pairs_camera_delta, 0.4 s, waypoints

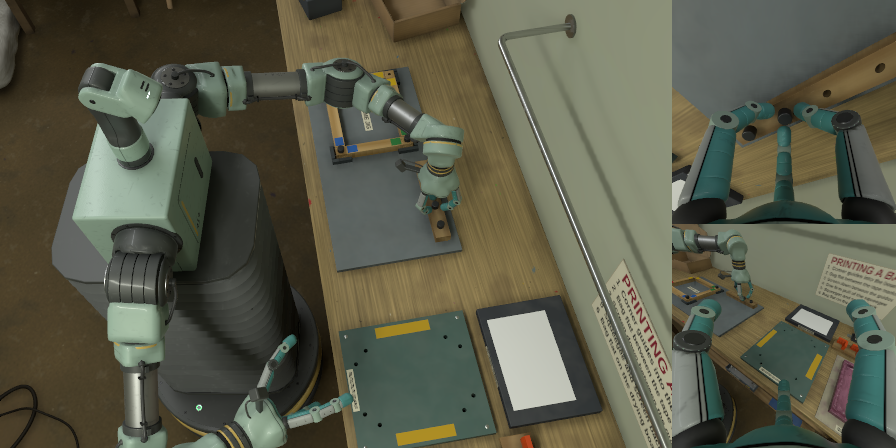R -34 269 1080, 75 -43 49, 54 84 -9, 142, tips 0 -82 147, 71 41 147, -71 41 147. L 238 -49 1533, 6 51 86, -15 -84 51, 26, tips 0 22 147, 18 -11 146, -18 -10 146. Base. Camera 1347, -6 -51 -86

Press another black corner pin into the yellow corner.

R: position x=+0 y=-1 z=+0 rotation rx=-0.1 ry=+0.1 rz=+0.0 | L: position x=+0 y=+0 z=+0 rotation rx=+0.1 ry=+0.0 rz=+0.0 grip=-14 thumb thumb_x=+0 thumb_y=-9 thumb_z=+0 index index_x=-5 index_y=+3 index_z=+0 middle middle_x=+7 middle_y=+3 middle_z=+0 | base forward=+0 left=+0 turn_left=+0.0
